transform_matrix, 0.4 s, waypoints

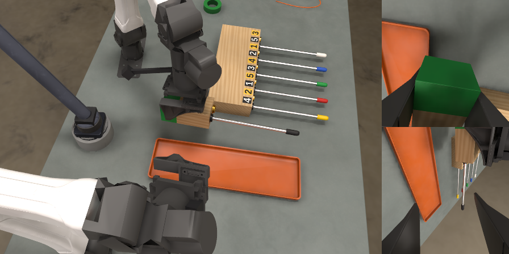R 233 -181 178, 37 73 -57, -6 63 77, 75. L 206 33 96, 6 -17 -98, 20 97 -15, 60. Camera 270 -436 781, -2 52 -85, 100 4 1
right matrix: -0.927 -0.057 0.370 0.233 0.253 0.634 0.731 -0.181 -0.276 0.771 -0.573 0.178; gripper: 0.075
left matrix: -0.979 0.195 0.061 0.206 0.183 0.969 -0.167 0.033 -0.092 -0.152 -0.984 0.096; gripper: 0.060

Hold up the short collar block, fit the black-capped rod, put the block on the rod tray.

right matrix: -0.896 -0.108 0.431 0.199 0.332 0.484 0.810 -0.134 -0.296 0.868 -0.398 0.184
left matrix: -0.928 0.362 0.087 0.151 0.318 0.892 -0.322 0.024 -0.195 -0.271 -0.943 0.110; gripper: 0.050
